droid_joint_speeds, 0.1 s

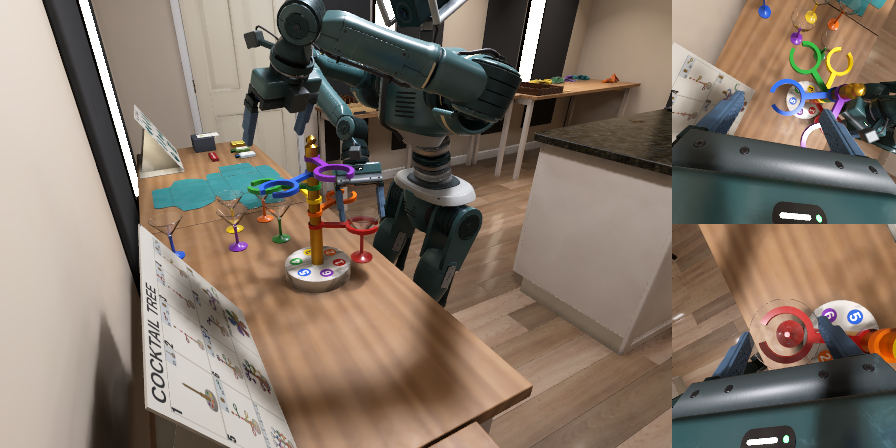R joints 107 -10 -117 99 -98 34 41, 337 203 174, 13 48 -87, 97 -25 1, 86. L joints 104 50 -82 77 -64 89 -43, 542 237 404, 13 -48 -87, -97 -26 0, 100. Torso joints 468. Base. Camera 737 912 566, -38 -81 -46, -90 43 -2

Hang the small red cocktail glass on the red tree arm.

[-0.06, -0.02, -0.05, -0.01, -0.11, -0.03, 0.08, 0.26, 0.00, 0.00, 0.00, 0.01, 0.00, 0.00, 0.00, 0.09, 0.000, 0.000, 0.000, 0.00]
